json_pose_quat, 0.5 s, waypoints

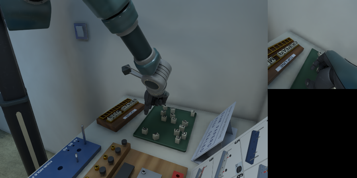R 329 -399 89, -11 20 -97, 85 53 1, 15, tips 15 26 124, 15 68 126, 6 43 74, -10 40 66, -21 39 59. Base. Camera -39 -849 439, 51 76 -41, 82 -57 -2
{"arm": {"position": [0.329, -0.399, 0.089], "rotation": [0.096, -0.482, -0.869, -0.060], "gripper": 0.015, "thumb": [0.015, 0.026, 0.124], "index": [0.015, 0.068, 0.126], "middle": [0.006, 0.043, 0.074], "ring": [-0.010, 0.040, 0.066], "little": [-0.021, 0.039, 0.059]}, "base": [0.000, 0.000, 0.000]}

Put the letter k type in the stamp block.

{"arm": {"position": [0.306, -0.470, 0.065], "rotation": [0.112, -0.719, -0.675, -0.123], "ring": [-0.010, 0.040, 0.065], "little": [-0.021, 0.039, 0.060]}}
